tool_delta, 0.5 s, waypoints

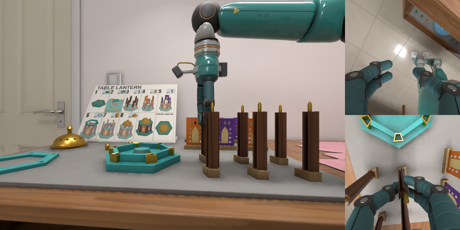R 83 10 367, 1 100 5, 10 -5 99, 2, tips 0 -10 145, 12 9 146, -12 9 146. L -389 -112 -17, 0 100 0, 91 0 42, 35, tips 0 27 145, 12 -25 146, -12 -25 146. Base. Head -25 0. Camera 123, 0 0 100, 100 0 0

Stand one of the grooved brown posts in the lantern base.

R537513458501501489498t500527484i500480490m500479489 L500500500500500500501t500501500i500499500m500499500
